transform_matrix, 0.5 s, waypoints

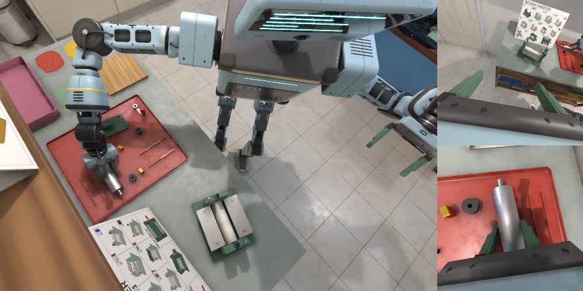R 442 -554 33, 45 12 -89, 68 -68 25, 43. L 367 367 351, 58 -52 -62, -67 -75 1, 110. Base. Camera 664 -170 947, -41 4 -91, -10 99 9
right matrix: 0.575 0.685 0.448 0.442 0.721 -0.683 0.119 -0.554 0.387 0.254 -0.886 0.033; gripper: 0.043
left matrix: 0.471 -0.665 0.579 0.367 -0.409 -0.746 -0.525 0.367 0.781 0.010 -0.624 0.351; gripper: 0.110
base: 0.000 0.000 0.000

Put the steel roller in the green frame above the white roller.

right matrix: 0.728 0.556 0.401 0.484 0.651 -0.743 -0.154 -0.413 0.212 0.373 -0.903 0.141; gripper: 0.033
left matrix: 0.470 -0.665 0.580 0.367 -0.409 -0.746 -0.525 0.368 0.782 0.010 -0.623 0.352
